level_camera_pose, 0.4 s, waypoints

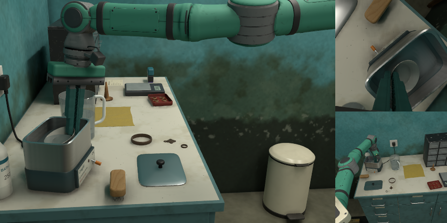R -230 362 856, -11 99 -9, -81 -14 -57, 5. Camera 474, 1 34 94, 100 -2 0
R442591464489599491419486443005

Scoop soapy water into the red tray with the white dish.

R443590464480597485421475445002
